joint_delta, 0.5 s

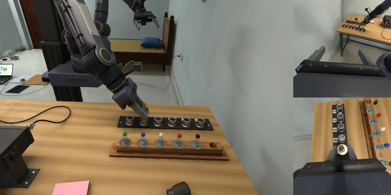R joints 64 23 4 99 49 31 76, 395 -575 54, 62 0 -78, 0 -100 0, 33. L joints -12 4 0 125 65 36 64, 397 15 259, 34 -82 -46, -94 -34 -9, 110. Torso joints 461. Camera 403 -1040 380, 0 87 -50, 100 2 3

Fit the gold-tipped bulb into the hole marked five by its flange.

R503509503500509494487486 L500500500500501500498500
